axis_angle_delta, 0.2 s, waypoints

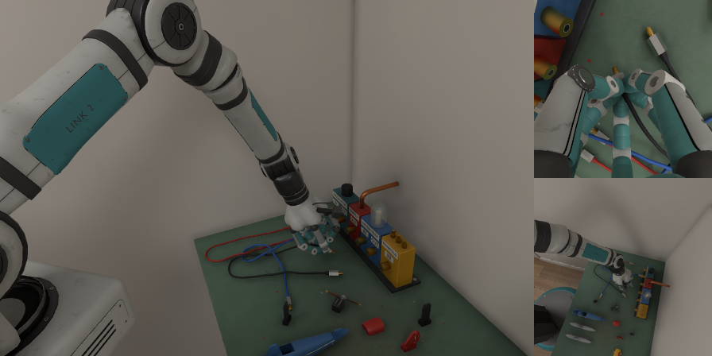R 623 -260 47, 9 -35 -93, -21 91 -36, 7, tips 0 -10 141, 10 -5 145, 9 8 145, -8 7 145, -9 -4 145. Base. Camera -115 -428 662, 81 33 -48, 32 -94 -9

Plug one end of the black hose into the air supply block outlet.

position: 0.4 0.1 2.1; rotation: -0.76 -0.23 0.61 8.2; gripper: 0.4; thumb: 0.0 1.0 -0.6; index: -2.5 0.9 -1.9; middle: -1.7 -1.9 -1.9; ring: 1.8 -1.9 -1.9; little: 2.6 1.0 -2.1
base: 0.0 0.0 0.0
